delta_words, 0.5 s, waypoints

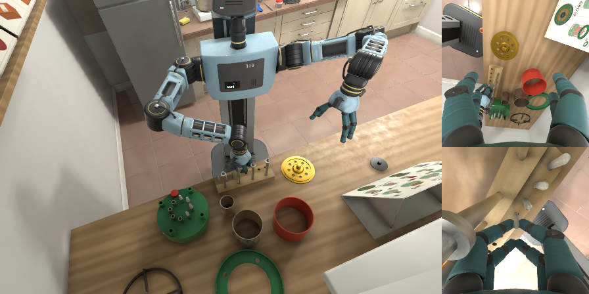R 18 859 567, 5 100 5, -77 1 64, 4, tips 18 -8 131, 19 12 131, -19 6 130, -19 -5 130. L 328 600 548, -17 98 -11, 53 0 -85, 112, tips 19 66 131, 19 -66 131, -19 -66 131, -19 66 131. Base. Camera 1650, -7 78 62, 100 9 0

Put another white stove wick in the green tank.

R left 39 up 93 away 36 cw 17 close 4t500511495i500482491m500487493r500513493 L right 0 B500500500
